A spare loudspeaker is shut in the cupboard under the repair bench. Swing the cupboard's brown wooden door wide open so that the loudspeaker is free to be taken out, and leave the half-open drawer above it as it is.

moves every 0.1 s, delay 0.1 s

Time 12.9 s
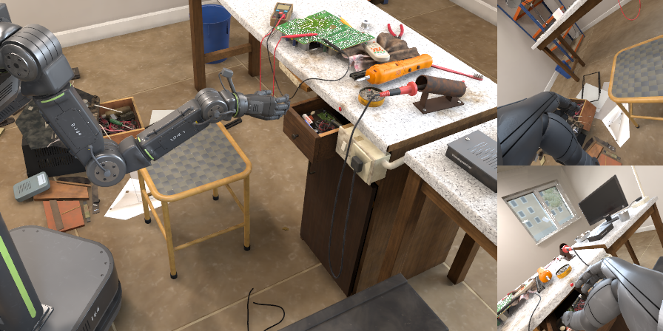C543 R522705536550528582586500448037t513514605i518564605m503564605r490565602l477566591e415718485 L368745569500600500468500405081t513510603i518411604m503410605r489410602l476412586e299721508

R500500501
hold
hold
hold
hold
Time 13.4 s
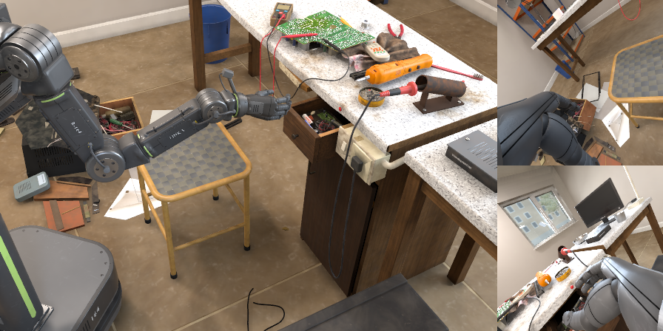C543 R523705537552526581584500446037t513514605i518564605m503564605r490565602l477566591e413719490 L368745569500600500468500405081t513510603i518411604m503410605r489410602l476412586e299721508

R498498499
hold
R498498499
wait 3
R499501500e501503498 L499501500e501503500
R499504500e501506498 L499505500e501507500
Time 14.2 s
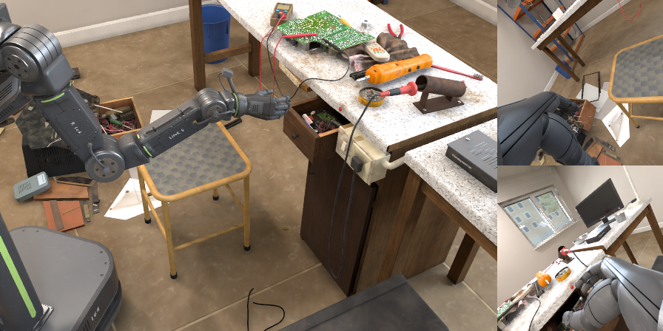C543 R523705537552526581584500446037t513514605i518564605m503564605r490565602l477566591e413719490 L368745569500600500468500405081t513510603i518411604m503410605r489410602l476412586e299721508

R499509499e501511498 L499510499e501511500
R499514499e501515499 L500515499e500516500
R499519499e500520500 L500519499e500520500
R499523500e500524500 L499524500e500524500
